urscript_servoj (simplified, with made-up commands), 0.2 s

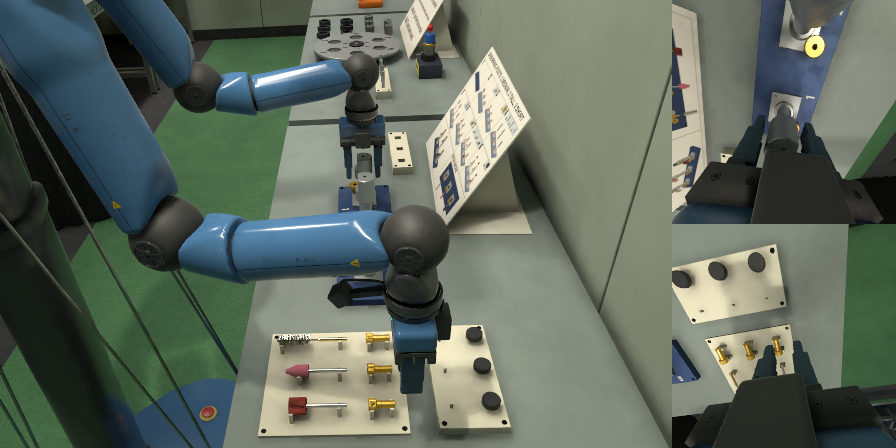R joints 30 10 93 0 -104 -15, 443 -426 117, 0 0 -100, -26 -97 0, 26. L joints -8 19 78 0 -96 -97, 549 152 96, 0 0 -100, -97 25 0, 52. Torso joints 837. Base. Camera 257 -886 707, 17 80 -57, 97 -24 -5
right: servoj([0.5285, 0.1823, 1.6295, 0.0048, -1.8109, -0.2685])
right: rq_move(185)
left: servoj([-0.1351, 0.3311, 1.3553, -0.0014, -1.6841, -1.6900])
left: rq_move(114)
set_torso([0.837])
set_base([0.000, 0.000, 0.0000])

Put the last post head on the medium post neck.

right: servoj([0.5291, 0.1816, 1.6316, 0.0050, -1.8121, -0.2690])
left: servoj([-0.1350, 0.3288, 1.3586, -0.0007, -1.6839, -1.6903])
left: rq_move(113)
set_base([0.000, 0.000, -0.0001])
